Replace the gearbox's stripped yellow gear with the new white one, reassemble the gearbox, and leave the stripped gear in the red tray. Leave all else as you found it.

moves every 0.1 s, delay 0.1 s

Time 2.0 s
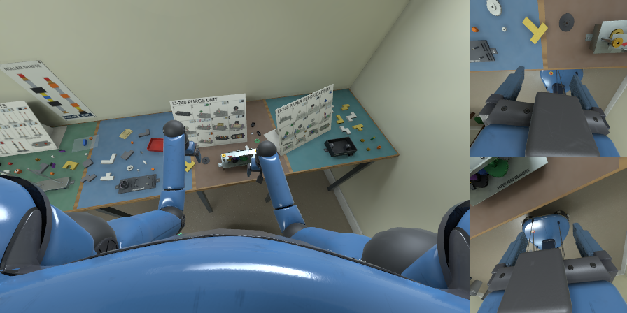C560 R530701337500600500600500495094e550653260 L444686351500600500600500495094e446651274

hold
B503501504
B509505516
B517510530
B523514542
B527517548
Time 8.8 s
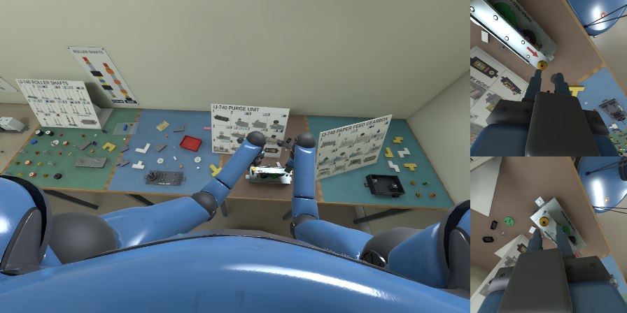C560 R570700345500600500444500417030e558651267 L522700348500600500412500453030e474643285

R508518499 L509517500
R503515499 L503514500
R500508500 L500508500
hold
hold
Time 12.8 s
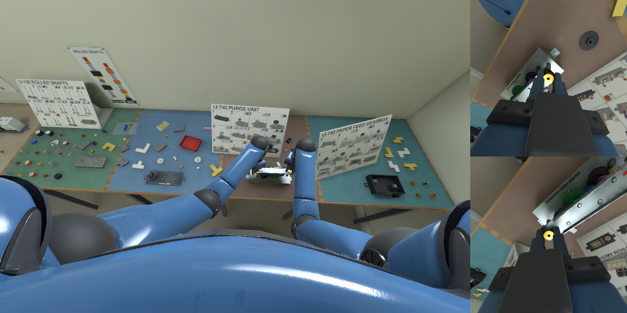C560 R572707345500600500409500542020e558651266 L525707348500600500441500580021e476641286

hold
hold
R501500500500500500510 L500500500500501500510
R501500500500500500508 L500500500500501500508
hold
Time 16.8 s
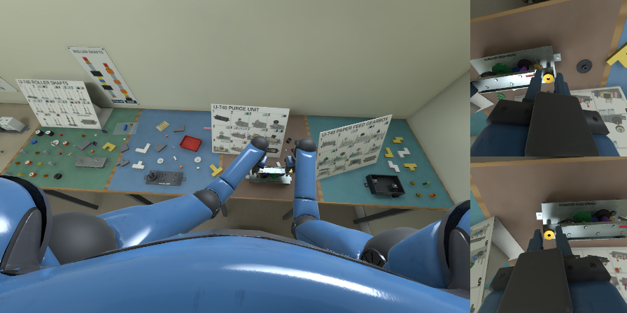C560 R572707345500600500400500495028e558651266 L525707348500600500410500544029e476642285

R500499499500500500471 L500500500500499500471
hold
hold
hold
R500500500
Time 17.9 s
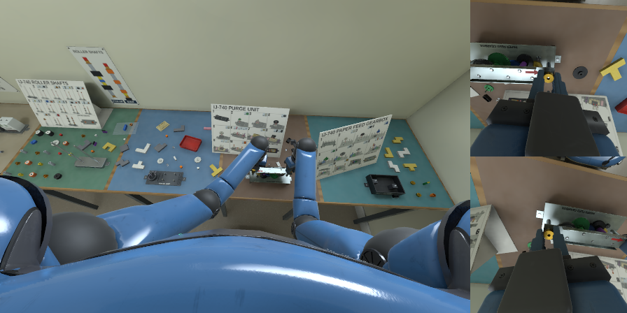C560 R572707345500600500408500461020e558651266 L525707348500600500401500510021e476641286

R500500500500446500500 L500499500500446500500
R499500500500446500500 L500499500500446500500
R499500500500446500500 L500499500500446500500
R499500499500446500500 L500499500500446500500
R499500499500446500500 L500500500501446500500
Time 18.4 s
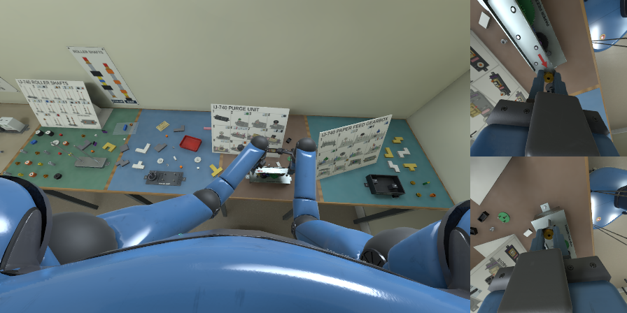C560 R573707345500600500497500400020e558651266 L525707348500600500449500414021e476641286

R499500499500445500500 L500500500501446500500
R499500498500446500500 L500500500500446500500
R499500498499446500500 L500500500500445500500
R499500498499446500500 L500500500501445500500
R499500498499446500500 L500500500501446500500
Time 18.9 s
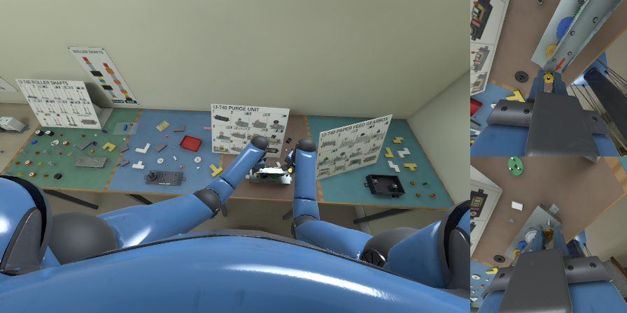C560 R573707345500600501585500447020e558651266 L525707348500600500549500413021e476641286

R499500498499445500500 L500500499500446500500
R500500497499446500500 L500500499500446500500
R500500497499446500500 L500500499500446500500
R500500497499446500500 L500500499500446500500
R501500498499446499500 L500500499500446500500
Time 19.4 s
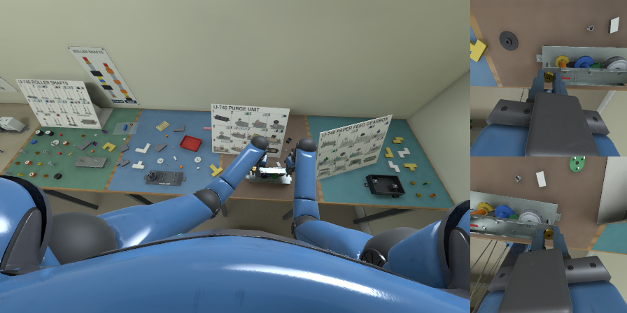C560 R572707345500600501588500547020e558651266 L526707347500600500600500498021e476641285

R501501498499446499500 L500500499500446500500
R501501498500446499500 L500500499500446500500
R501501498500446500500 L500500499500446500500
R501501498500446500500 L500500499500445500500
R502501499500446500500 L500500499500445500500
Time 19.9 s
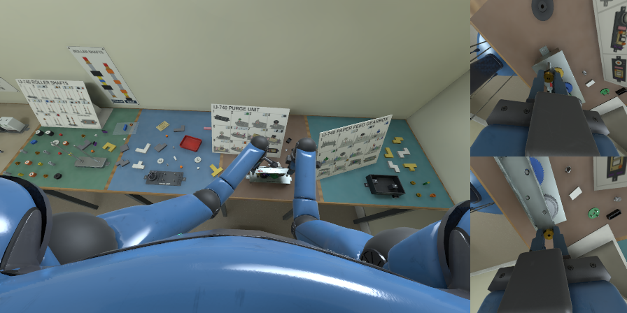C560 R572707345500600500505500600020e559651266 L526707348500600500552500585021e476642285

R502501499500445499500 L500500499500446500500
R502501499500446499500 L500500499500446500500
R502501499500446500500 L500500499500446500500
R501501500500450500500 L500500499500450500500
R501501500500469500500 L500500499500469500500
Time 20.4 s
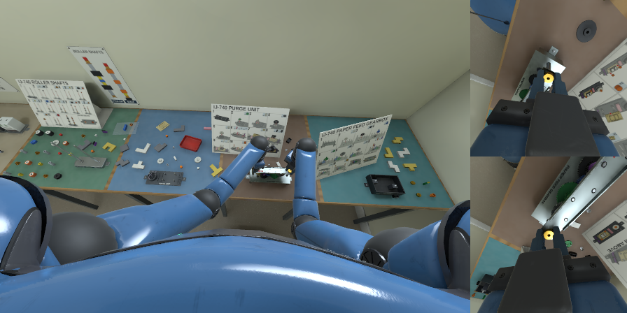C560 R572707345500600500416500555020e558651266 L526707348500600500453500588021e476642285

L500500499500489500500
hold
R501501500500500500500
hold
hold
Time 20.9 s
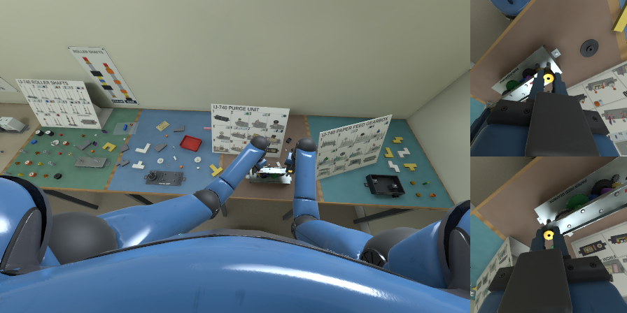C560 R572707345500600500408500538020e558651266 L526707348500600500437500578021e476642285

R500500500500500500500
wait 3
R500500500500500500510 L500500500500501500510
R500500500500500500508 L500500500500501500508
hold
hold
R500500500500502500500 L500500500500502500500
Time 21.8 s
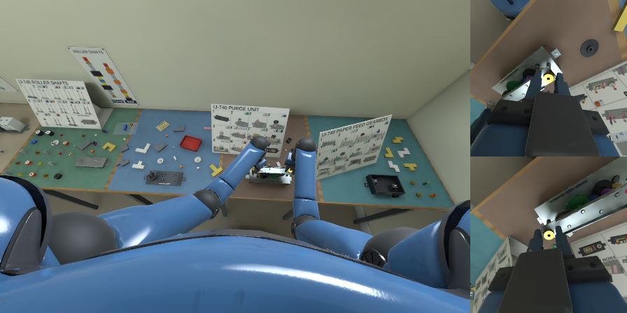C560 R572707345500600500407500538028e558651266 L525707348500600500438500578029e475642285

R500500500500520500500 L500500500500519500500
R500500500501541500500 L500499500500540500500
R500500500500551500500 L500499500500551500500
R500500500500554500500 L500499500500554500500
R500500500500554500500 L500500500500554500500
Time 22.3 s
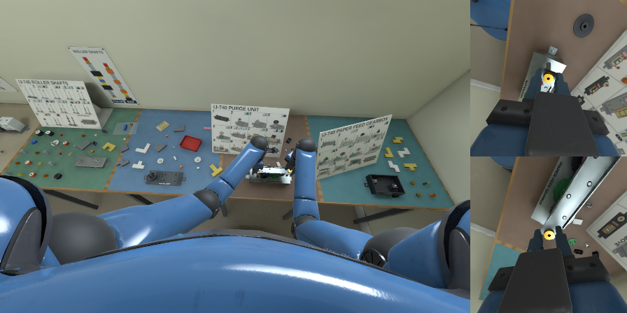C560 R572707345500600500457500590028e558651266 L525707348500600500505500600029e476642286

R500500499500554500500 L500500500500554500500
R500500500500554500500 L500500500500554500500
R500499500500554500500 L500500500500555500500
R500499500500554500500 L500500499500554500500
R500500500500555500500 L500499499500554500500
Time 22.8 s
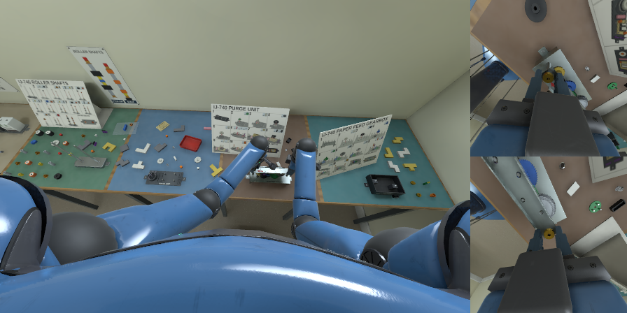C560 R572707345500600500556500583028e558651266 L525707348500600500589500546029e476641286

R500500500500554500500 L499500500500554500500
R500500500500554500500 L500500500500554500500
R500500500500554500500 L500500500500554500500
R500499499500554500500 L500499500500554500500
R500499499500554501500 L500499500500554500500
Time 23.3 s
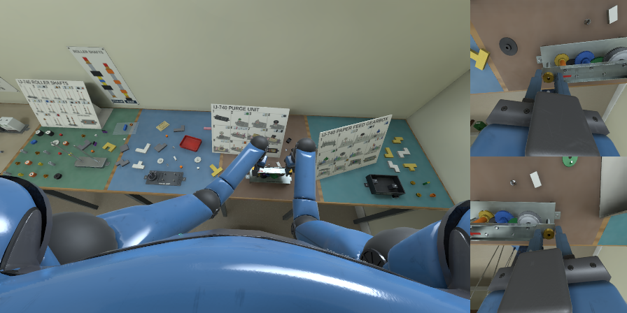C560 R572707345501600500600499494028e558651266 L525707348500600500585500447029e476641286

R500500500500554501500 L500500500500555500500
R500500500500554500500 L500500500500555500500
R500500500500554500500 L500500500500554500500
R499500500500554500500 L500500499500554500500
R500500500500554500500 L500500499500554500500
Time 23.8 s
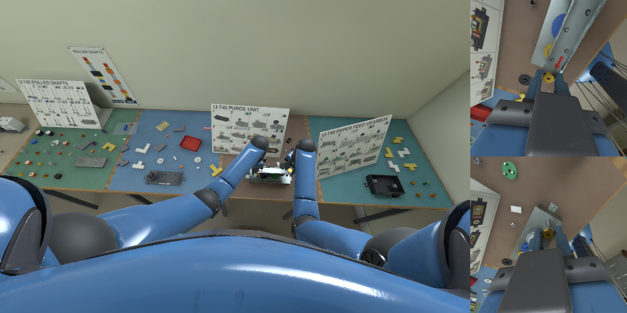C560 R572707345500600500545500411028e558651266 L525707348500600500496500400029e476641286

R500499500500555500500 L500500500500554500500
R500499499500555500500 L500499500500554500500
R500500500500554500500 L499499500500554500500
R500500500500554500500 L499500500500554500500
R500499500500554500500 L500500500500554500500
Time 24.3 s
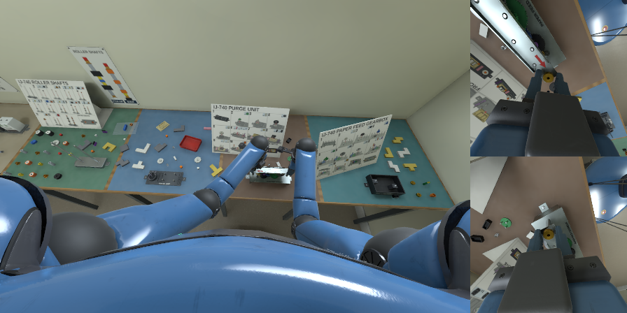C560 R572707345500600500445500416028e558651266 L525707348500600500412500453029e476641286

R500500499500554500500 L500500500500554500500
R500500500500554500500 L500500499500554500500
R500500500500553500500 L500500499500553500500
R500499500500535500500 L500499500500536499500
R500500500500513500500
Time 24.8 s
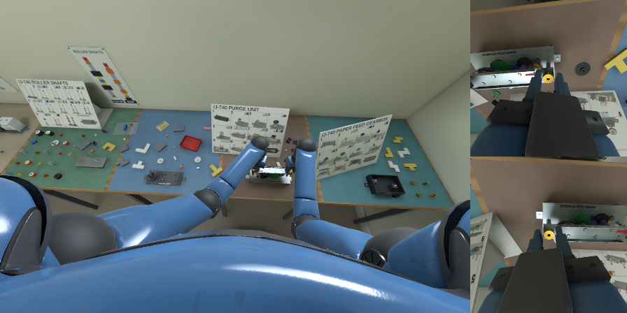C560 R572707345500600500400500493028e558651266 L525707348500600500409500542029e476642286

R499500500 L500500500500502500500
R499500500500500500472 L500500500500500500472
hold
hold
hold
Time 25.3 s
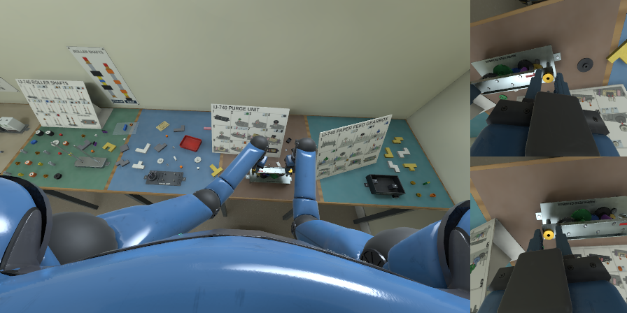C560 R572707345500600500400500495028e558651266 L525707348500600500410500544021e476642286

hold
R500499499
hold
hold
R500499500500499500500 L500500500500498500500
